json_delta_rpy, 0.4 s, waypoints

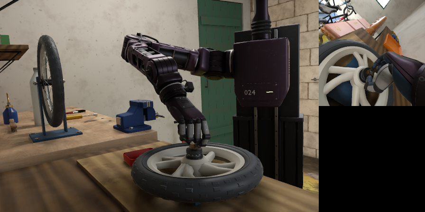R 504 -92 108, 0 -1 -100, 51 86 -1, 13, tips 14 21 90, 14 58 91, 5 36 62, -8 34 55, -19 33 48. Base. Camera 1036 119 278, -87 -48 -12, -48 88 -6

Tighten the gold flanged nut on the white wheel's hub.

{"arm": {"position": {"x": -0.8, "y": 1.5, "z": -0.3}, "rotation": {"roll": 0.4, "pitch": 0.1, "yaw": 45.2}, "grip": 0.17, "thumb": {"thumb_x": -0.4, "thumb_y": -0.3, "thumb_z": 0.3}, "index": {"index_x": -0.2, "index_y": -0.1, "index_z": -0.1}, "middle": {"middle_x": 0.0, "middle_y": 0.5, "middle_z": -0.7}, "ring": {"ring_x": 0.0, "ring_y": 0.1, "ring_z": -0.3}, "little": {"little_x": 1.1, "little_y": -0.5, "little_z": 1.8}}, "base": {"forward": 0.1, "left": -0.1, "turn_left": 0.0}}
